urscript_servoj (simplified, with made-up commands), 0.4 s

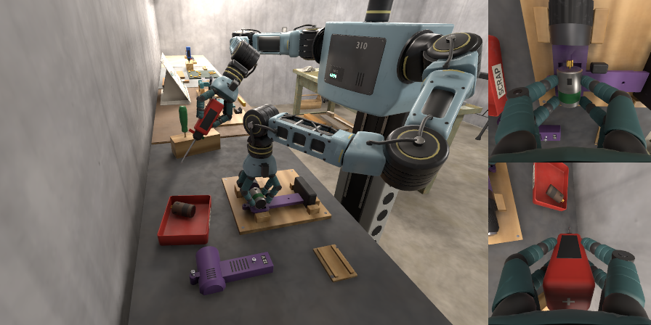R joints 87 56 -90 128 -130 69 -90, 513 -139 221, 63 14 -76, 77 -24 59, 33, tips 19 -25 130, 19 24 130, -19 24 130, -19 -27 130. L joints 55 28 -71 97 60 -94 53, 448 83 61, 0 0 -100, -98 17 0, 27, tips 19 21 129, 19 -22 130, -19 -22 130, -19 22 130. Torso joints 783. Base. Camera 727 577 489, -37 -79 -49, -91 42 1
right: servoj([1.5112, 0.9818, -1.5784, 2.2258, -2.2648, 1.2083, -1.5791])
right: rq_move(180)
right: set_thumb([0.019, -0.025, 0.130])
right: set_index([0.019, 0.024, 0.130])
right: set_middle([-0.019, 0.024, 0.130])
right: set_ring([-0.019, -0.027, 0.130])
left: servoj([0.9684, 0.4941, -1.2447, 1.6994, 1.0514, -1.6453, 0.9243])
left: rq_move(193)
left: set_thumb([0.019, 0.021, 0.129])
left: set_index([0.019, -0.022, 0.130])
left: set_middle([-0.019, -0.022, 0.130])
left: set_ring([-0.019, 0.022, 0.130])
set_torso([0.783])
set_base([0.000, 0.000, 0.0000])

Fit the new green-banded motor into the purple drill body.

right: servoj([1.5122, 0.9827, -1.5774, 2.2277, -2.2638, 1.2097, -1.5789])
right: rq_move(213)
right: set_thumb([0.019, 0.002, 0.118])
right: set_index([0.019, -0.015, 0.109])
right: set_middle([-0.019, -0.015, 0.109])
right: set_ring([-0.019, 0.013, 0.110])
left: servoj([0.9533, 0.4917, -1.2540, 1.6845, 1.0356, -1.6228, 0.9170])
left: rq_move(226)
left: set_thumb([0.019, -0.003, 0.119])
left: set_index([0.019, 0.017, 0.108])
left: set_middle([-0.019, 0.017, 0.108])
left: set_ring([-0.019, -0.017, 0.108])
set_base([0.000, 0.000, -0.0001])
